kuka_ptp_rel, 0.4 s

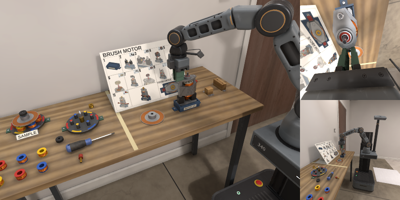R joints 55 29 83 0 69 -55, 350 -411 173, -1 2 -100, 0 100 2, 9. Torso joints 433. Base. Camera 777 345 634, -29 -78 -56, -92 39 -6

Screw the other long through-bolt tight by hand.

PTP_REL {A1 0.99, A2 0.84, A3 -1.26, A4 -0.09, A5 0.25, A6 43.06}
GRIP(0.5)
